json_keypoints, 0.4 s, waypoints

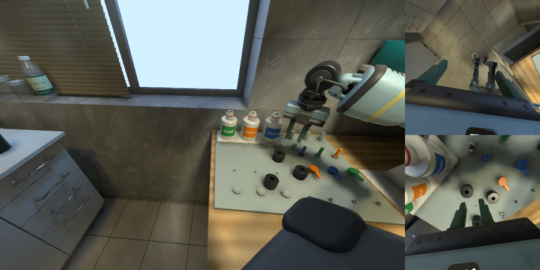R 375 -544 142, 1 -2 -100, -93 -37 0, 28. L 362 236 351, 0 0 -100, 0 -100 0, 110. Base. Head -33 36. Camera 210 -47 451, 68 -44 -59, -54 -84 0
{"right": {"points": [374.3, -542.0, 261.7, 397.4, -534.8, 141.7, 352.5, -552.9, 141.7]}, "left": {"points": [362.4, 235.8, 470.6, 362.5, 170.7, 350.6, 362.3, 300.7, 350.5]}, "base": [0.0, 0.0, 0.000], "head": [-0.574, 0.637]}

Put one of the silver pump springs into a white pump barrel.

{"right": {"points": [250.1, -476.8, 206.0, 267.9, -457.1, 86.5, 223.0, -475.2, 86.7]}, "left": {"points": [362.4, 235.8, 470.5, 362.5, 170.8, 350.6, 362.4, 300.8, 350.5]}, "base": [-0.3, 0.0, 0.000]}
